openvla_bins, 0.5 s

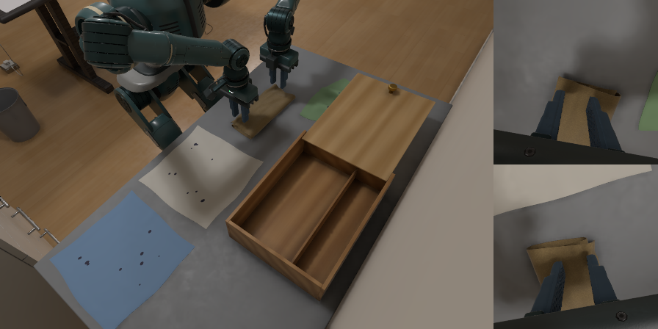R -19 -147 970, 6 58 81, -76 -50 42, 28. L 101 -265 1047, 6 59 81, 77 49 -41, 28. Base. Camera 739, -6 -59 -80

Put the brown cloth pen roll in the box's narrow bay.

129 139 141 128 128 128 66 130 138 143 128 128 128 66 128 128 128
